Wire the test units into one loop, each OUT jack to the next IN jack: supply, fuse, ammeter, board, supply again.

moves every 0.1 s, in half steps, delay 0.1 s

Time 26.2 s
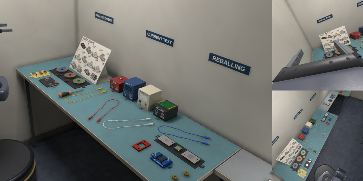C528 R281656759578507562561506421110e284617664

hold
B500499500
B502495501
B504490502
B505485503
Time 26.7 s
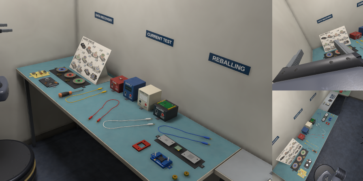C528 R282656758578507562562506421110e286617662

B506481504
B508476505
B510472506
R502500498 B512467507
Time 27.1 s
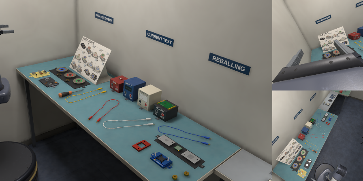C528 R288656750577507563563506422110e293617655

B514462507
B515459508
B516455509
B517452510
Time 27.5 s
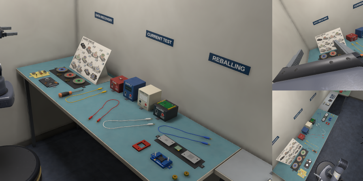C528 R299657737576507565565506424110e306617642

B518448511
B520445511
B521442512
B522439512
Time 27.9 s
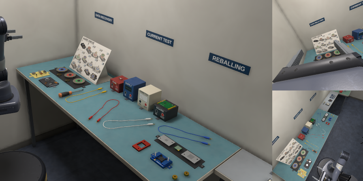C528 R314657720574507567567506426110e325617626

B523437513
B523435513
B523434513
B524432514
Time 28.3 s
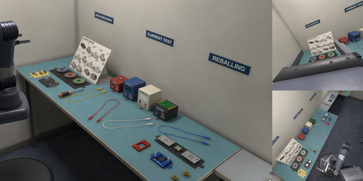C528 R333657701571507570570506429110e347617606

B525432514
B525431514
B525431514
B525431514
